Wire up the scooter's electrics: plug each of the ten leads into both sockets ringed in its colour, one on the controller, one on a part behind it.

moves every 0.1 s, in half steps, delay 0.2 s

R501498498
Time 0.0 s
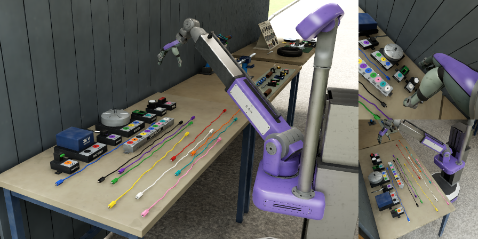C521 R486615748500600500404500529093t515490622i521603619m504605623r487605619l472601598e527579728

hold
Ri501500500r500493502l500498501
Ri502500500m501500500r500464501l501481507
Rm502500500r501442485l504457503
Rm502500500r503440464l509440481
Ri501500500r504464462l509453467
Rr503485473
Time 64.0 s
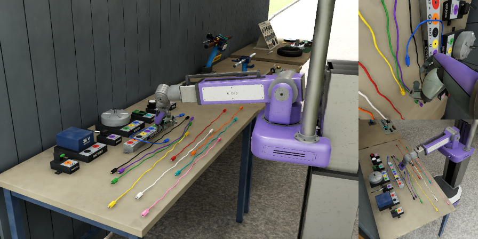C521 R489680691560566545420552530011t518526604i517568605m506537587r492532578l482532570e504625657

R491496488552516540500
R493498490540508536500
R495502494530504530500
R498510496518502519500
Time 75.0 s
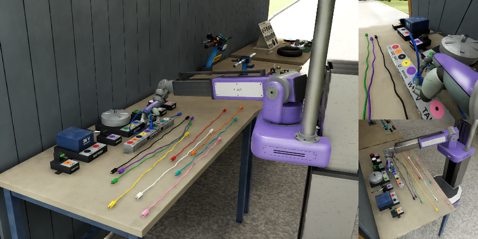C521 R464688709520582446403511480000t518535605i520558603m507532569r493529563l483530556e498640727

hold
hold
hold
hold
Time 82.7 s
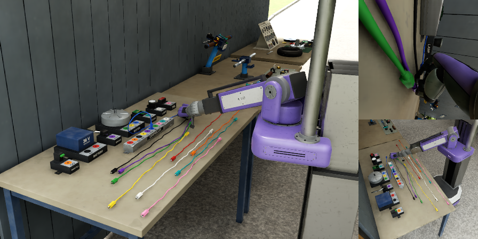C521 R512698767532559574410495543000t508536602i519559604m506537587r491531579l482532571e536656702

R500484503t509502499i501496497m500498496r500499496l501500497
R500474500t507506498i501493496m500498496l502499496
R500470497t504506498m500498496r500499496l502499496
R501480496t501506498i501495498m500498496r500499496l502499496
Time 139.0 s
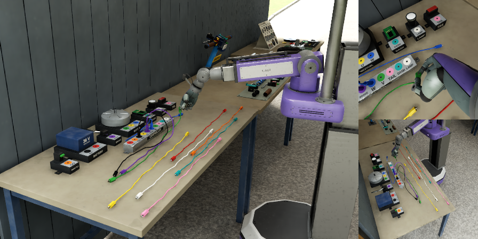C521 R501677736457571445487556582000t518537603i519560604m507532569r492529563l483531556e554623737

R519512512448556465500
R519514515450556464500
R517516513450554459500
R519516512450552457500
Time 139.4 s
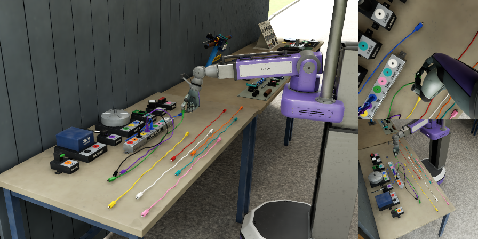C521 R505679738446560440532580551000t518537604i519560604m507532569r492529563l483531556e550623746

R517518513451550452500
R517518513453548449500
R517518513455542447500
R516518512458536450500
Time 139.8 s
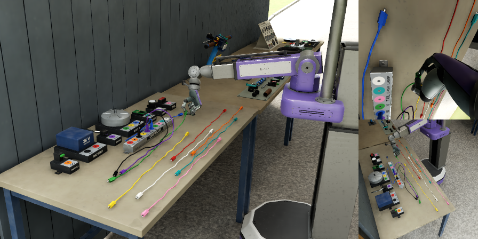C521 R508682741441557442568574504000t518537604i519560604m507532569r492529563l483531556e544627758

R513520513463530454500
R511518511467524457500
R511516511472518464500t501520484
R511514509476512469500
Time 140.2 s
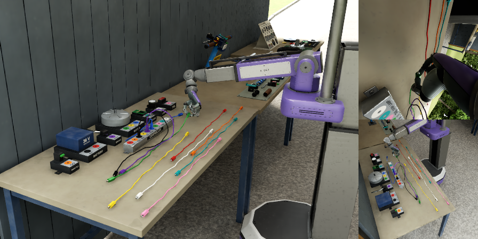C521 R511686743447560441585540465000t518537604i519560604m507532569r492529563l483531556e537636771

R510514507481508475500
R506514505484506478500t500516487i503485491
R506516502488504483500t499512490i502489494r500500498l501500499
R506524502491504488500t499509492i501491496
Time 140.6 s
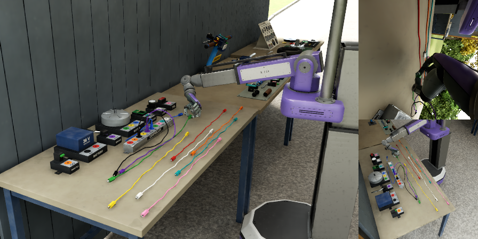C521 R513689745455562435586512451000t518537604i519560604m507532569r492529563l483531556e533645779

R503530502495502494500r500500499l501500500
R503534502i502490495l501500501
R502528501
R502518501
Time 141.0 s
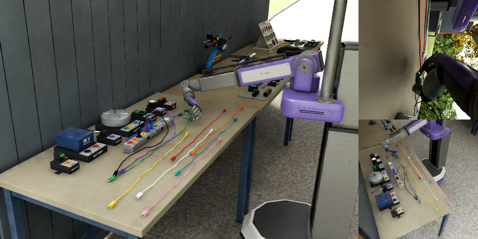C521 R514694745459561433586500448000t516537603i518561605m507532569r492529562l483531555e532652781

hold
Ri503488494r499500500l500500501
Rt502511493i503486492
Rt502513491i502484490
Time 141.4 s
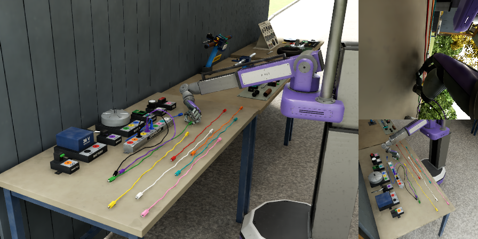C521 R514698745459561432586500448000t515537602i518561605m507532569r493529563l483531556e531656781

R502504501t502516489i501483489
Rt503518487i501483488
Rt503516489i501484490
Rt502507496i502493497
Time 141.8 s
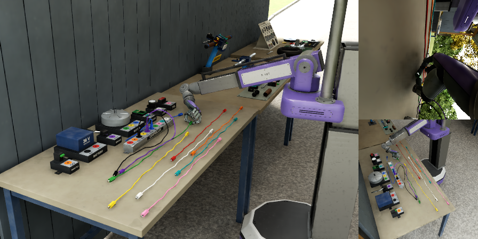C521 R515698745459562432586500448000t515537603i520560604m507532569r492529563l482530556e531656781

Rt501500500i501500500
Rt500499500i500501500
Rt500498500
Rt500498500i500501500
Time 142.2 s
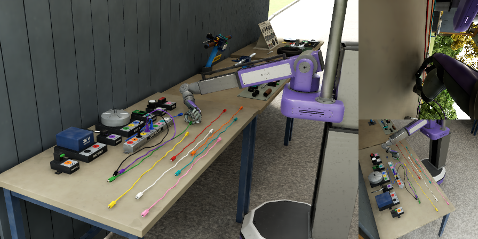C521 R515698745459562432586500448000t515537603i520561605m507532569r492529563l482530556e531656781

Rt501497500i501502501
Rt500493501i500506501m500500504r500500503l500500502
Rt501490502i499510502m500501510r500501507l501499505
Rt502494501i498511502m500501511r500501505l500501507
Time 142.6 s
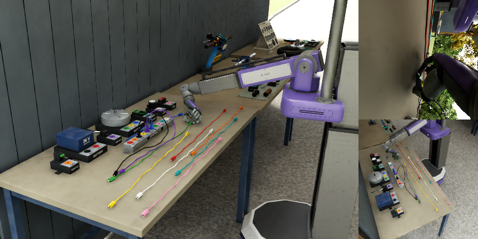C521 R514698745459561432586500448000t515534603i520562604m507532569r492529563l482530556e531656781

Rt502498500i497509502m500502510r499502509l500502510
Rm500503508
Ri498503500r500501506l500501504
Ri498500500r500501503l500501502
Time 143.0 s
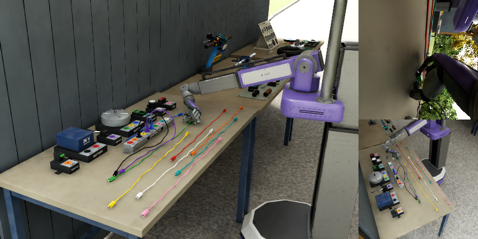C521 R514699745459562432586500448011t517526605i518571606m507533581r492530571l482531564e531656781

Rt501503499i500497499l500501503
R502492501t501508498i502491497m500499498r500500498l501500500
R502486501t501513496i502486494m500498496r500499496l501499497
R501474498t501512495i502487493m500498496l502499496
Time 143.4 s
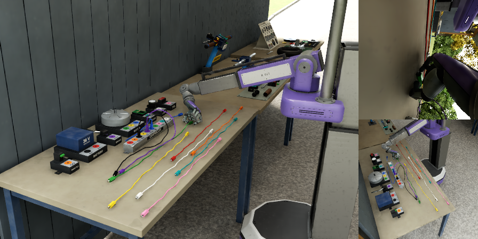C521 R514699745459561432586500448011t517528604i517572605m507536586r491531578l482532569e531656781

R501464498t499493502i499504503m499502503r500500502l500501503
R503462500505496504500i498509505m500501503l500500504
R502468501507492508500m500501503
R501478498511488511500m500501502l500501502
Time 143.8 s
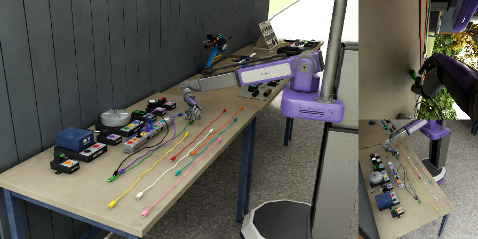C521 R514693745459562433586500449001t518534602i518564603m506535584r492531576l483532568e531652781

R501486498516484515500
R501492498520476520500l500501501
R501494498523470523500
R501492498528462526500
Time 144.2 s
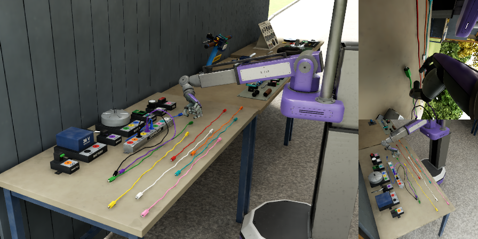C521 R515689745460564435590513458011t517527604i517569605m506536587r491531578l482532570e531645778

R502492497531456529500
R501490498535448530500
R502490497536442528500
R502490497536436525500
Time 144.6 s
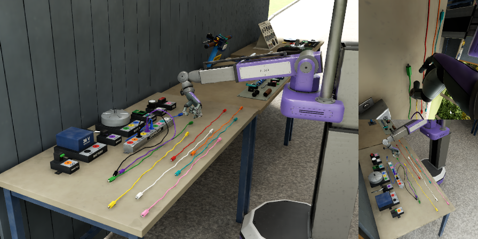C521 R515688745465569437592537490011t517527604i517569605m506536587r491531578l482532570e530637770

R501490498534432521500
R501490498533430516500
R501490498533430513500
R501492498534428508500
